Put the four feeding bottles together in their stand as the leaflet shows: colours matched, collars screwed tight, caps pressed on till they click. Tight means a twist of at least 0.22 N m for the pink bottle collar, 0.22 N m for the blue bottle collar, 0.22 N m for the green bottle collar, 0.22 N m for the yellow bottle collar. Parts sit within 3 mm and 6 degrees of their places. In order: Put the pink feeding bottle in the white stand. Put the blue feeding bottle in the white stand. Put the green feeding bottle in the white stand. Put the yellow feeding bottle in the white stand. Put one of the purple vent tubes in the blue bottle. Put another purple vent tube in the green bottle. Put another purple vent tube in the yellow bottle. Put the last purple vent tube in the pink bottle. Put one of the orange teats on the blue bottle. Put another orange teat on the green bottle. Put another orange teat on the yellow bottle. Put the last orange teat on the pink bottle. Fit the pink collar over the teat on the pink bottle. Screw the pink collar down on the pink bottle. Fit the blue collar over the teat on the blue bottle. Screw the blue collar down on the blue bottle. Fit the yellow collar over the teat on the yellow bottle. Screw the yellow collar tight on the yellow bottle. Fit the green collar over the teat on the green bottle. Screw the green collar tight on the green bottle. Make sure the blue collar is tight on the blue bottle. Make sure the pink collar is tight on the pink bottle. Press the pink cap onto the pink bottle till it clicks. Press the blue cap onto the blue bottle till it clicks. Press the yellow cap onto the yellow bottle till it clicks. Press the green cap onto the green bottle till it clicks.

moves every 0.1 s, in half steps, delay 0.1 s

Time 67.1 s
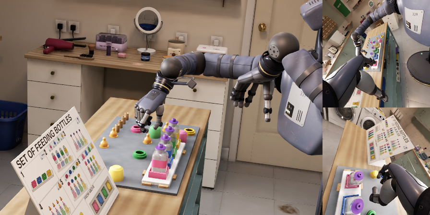C518 R503658656500600501435501424016t517525607i517569608m506543574r490540566l479539560e543621751 L572611589500600500536500407096t515512623i521394624m504394625r487393622l472396602e627607523

Rt501474517i501529516m499526543
Rt499470511i505528508m500557542
Rt499477502i506514501m501557524
Rt497489498i505506498m501532504
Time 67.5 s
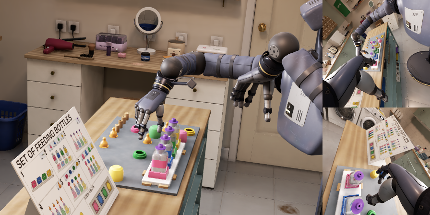C518 R503658656500600501435501424083t517495625i520602625m505584625r490540566l479539560e543621751 L572611589500600500536500407096t515512623i521394624m504394625r487393622l472396602e627607523

Rt498495499m501513499
hold
hold
R498500503t500502501i500502500m500499500
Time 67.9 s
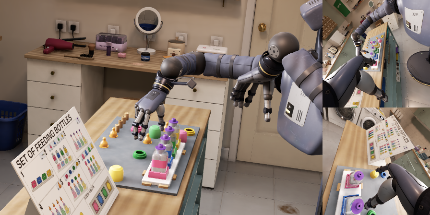C518 R503658656500600501435501424096t515488623i523602626m506606625r490540566l479539560e543621751 L572611589500600500536500407096t515512623i521394624m504394625r487393622l472396602e627607523

R486508517t500515502i500493500m500490500
R471516534497502501500t500517501i500490500m500488500
R455524554497504501500i500489499m500488500
R444528571500504500500t500509499i500490499m500488500
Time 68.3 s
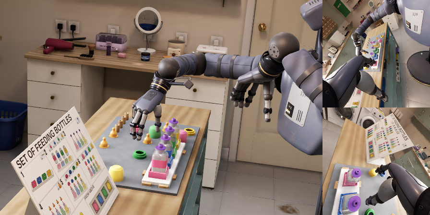C518 R499660661500600500434500424077t515503625i523593626m506596625r490540566l479539560e546622755 L572611589500600500536500407096t515512623i521394624m504394625r487393622l472396602e627607523

R439530575t500514500i500488500m500488500
R439532575500504500500t500514500i500487500m500488500
R439534575t500505500i500489500m500488500e514506519
R439532575500504500500t500502500i500495500m500495500e510502514
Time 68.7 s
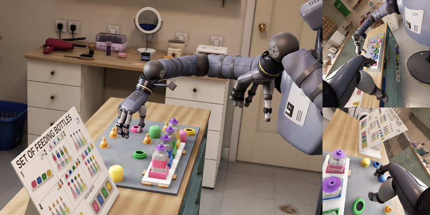C518 R486667678500600500432500426047t515517624i523578625m506580625r490540566l479539560e549624760 L572611589500600500536500407096t515512623i521394624m504394625r487393622l472396602e627607523

R438532577t500502500i500498500m500495500e508504510
R438532577500504500500
R439532575i500498500r500501500
R441530569501504503500t500501500i500499500
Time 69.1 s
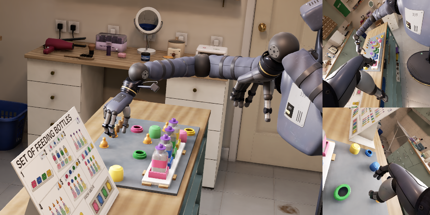C518 R472674695501600500430500428040t515519624i523574625m506574625r490540566l479539560e550626761 L572611589500600500536500407096t515512623i521394624m504394625r487393622l472396602e627607523

R452524555t500503500i500499500m500498500l500500499
R468518541t500501500i500501500m500501500l501500500
R483508522m500501500l501500500
Rt500499500
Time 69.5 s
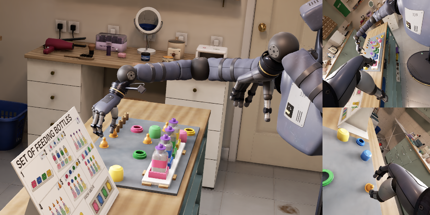C518 R462679706500600500429500429038t515521624i523574625m506573625r490540566l479539559e549628759 L572611589500600500536500407096t515512623i521394624m504394625r487393622l472396602e627607523

hold
hold
R500520500t500504500i500496500m500496500
R500542500501502498500t500505500m500495500
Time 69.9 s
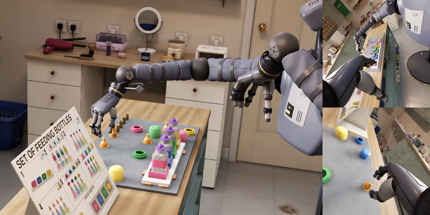C518 R462680706499600500429499429039t515520624i523574625m506574625r490540566l479539559e549629759 L572611589500600500536500407096t515512623i521394624m504394625r487393622l472396602e627607523

R501550498i500496500m500495500
R500542500500500500500t500504500i500496500m500495500
R500526500t500504500i500496500m500495500
Rt500504500i500496500m500495500
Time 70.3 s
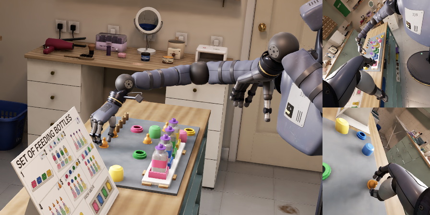C518 R462689706501600500429501430027t515526624i523568625m506567625r490540566l479539559e549633757 L572611589500600500536500407096t515512623i521394624m504394625r487393622l472396602e627607523

Rt500504500i500496500m500495500
Rt500499500i500496500m500500499
Ri500495500m500500499
Rt500505499i500499500m500497499
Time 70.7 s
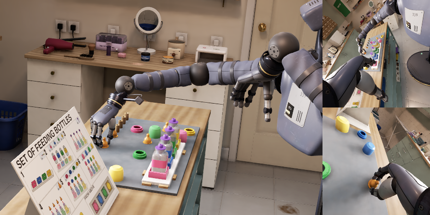C518 R462690706500600500429500430023t515526625i523564626m506564625r490540566l479539559e549633757 L572611589500600500536500407096t515512623i521394624m504394625r487393622l472396602e627607523

R502496501t501510498m500495499r500500497l500500498
R502474501t501508498i500500499m500496499
R501450498i500497499r500500497l500500497e500476507
R511426490t500506499i499496499m500496499r500500497e503466514
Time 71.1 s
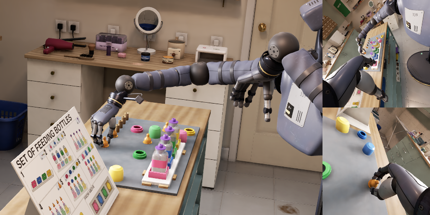C518 R462686706500600500429500430020t516529624i524565625m506563625r490540563l479539557e549630758 L572611589500600500536500407096t515512623i521394624m504394625r487393622l472396602e627607523

R526414481t500507499i499496499m500495499r500500497l501500498e507462522
R549422465500502500500r500500497l501501498
R568440451t500509498i500496499r500500497l500501498
R579460444500502500500t500510498m499495498l500500498
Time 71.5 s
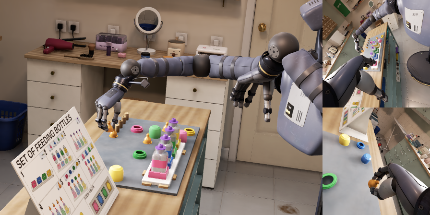C518 R470669700500600500428500430019t516529624i523564625m507562625r490540560l479540554e552623764 L572611589500600500536500407096t515512623i521394624m504394625r487393622l472396602e627607523

R584472440498504499500t500511497i499495499r500501498l500500498
R587478437r500501498l500501498
R587478437501502498500t501511497i499494498m500493497
R585478439501502498500r499501499
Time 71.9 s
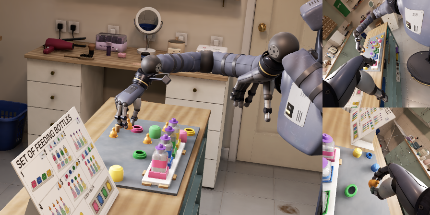C518 R489663687500600500427500432018t515530624i523563625m506562625r490541557l479541552e555621767 L572611589500600500536500407096t515512623i521394624m504394625r487393622l472396602e627607523

R584478438498504499500e493488493
R585478436
R583478439500502500500m500494498r500502499l500501499
R567482453501502498500
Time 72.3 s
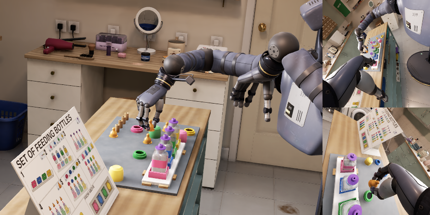C518 R508658673500600500425500433017t515530624i523562625m506561625r490542557l478541552e552620765 L572611589500600500536500407096t515512623i521394624m504394625r487393622l472396602e627607523

R546488466
R524494482
R508498495t500509498i500496499m499495498
Rt500507499i500497500m499496499
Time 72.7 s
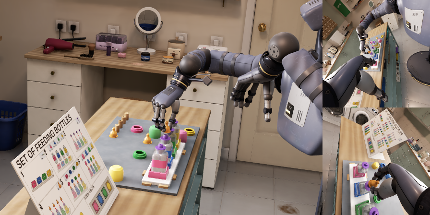C518 R516656667500600500425500434016t515530624i523562625m507561625r490543556l478542551e550619762 L572611589500600500536500407096t515512623i521394624m504394625r487393622l472396602e627607523

Rt500507498
R500502500
R500512500m500496498
R500524500
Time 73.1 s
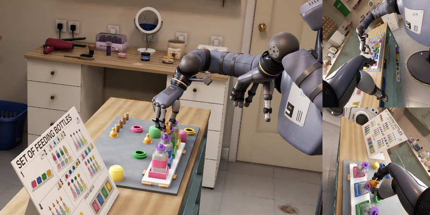C518 R517656667500600500425500434017t515530624i524563626m506561625r490543556l478542551e550620762 L572611589500600500536500407096t515512623i521394624m504394625r487393622l472396602e627607523

R500528500
R500524500t500506499i499498499m500497499
R500514500t500502500i500499500m500499500
R500504500499498502500t500499500i500501500m500501500
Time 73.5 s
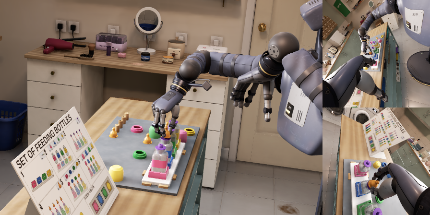C518 R517662667501600500425501434019t515529624i523563625m506562625r490543556l478542551e551622762 L572611589500600500536500407096t515512623i521394624m504394625r487393622l472396602e627607523

Rt500499500i500502500m500502500
R500500500500500500500t500498500i500503500m500503500
R500500500t500497500i500504500m500504500
Rt500495500i500505500m500507500r500498503l500498504
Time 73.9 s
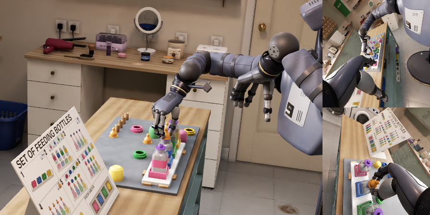C518 R516662667500600500425500433024t515526625i524566626m506565626r490543556l478542551e551622762 L572611589500600500536500407096t515512623i521394624m504394625r487393622l472396602e627607523

Rt500497500m500505500r500499503l500499503
Rr500498506l501498505
R500496500t500498500i500503500m500502500r500499504l501500503
R500476500t500497500i500504500m500504500r500500502l500500503
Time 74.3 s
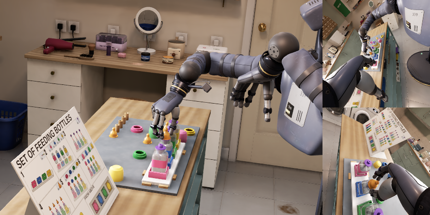C518 R516662667500600500425500433033t515523625i524570626m506570626r490541561l478540555e551622762 L572611589500600500536500407096t515512623i521394624m504394625r487393622l472396602e627607523

R499458502m500503500r500500502l500500502
R495456508r500500502
R487466520r500500502l501500501
R470492542r500500502l501500501e521488526
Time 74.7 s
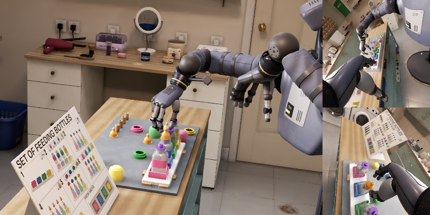C518 R515654668500600500425500433039t515520625i524574626m506574626r490541564l478540558e551619763 L572611589500600500536500407096t515512623i521394624m504394625r487393622l472396602e627607523

R454516563
R446530575500498500500l500499501
R446534579r500499501
R444534578
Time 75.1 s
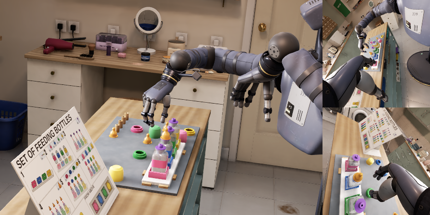C518 R505657682500600500426500433039t515520625i524574626m506574626r490541565l479539559e559619772 L572611589500600500536500407096t515512623i521394624m504394625r487393622l472396602e627607523

R444534578
R444532578
R444532578
R444534578500498500500
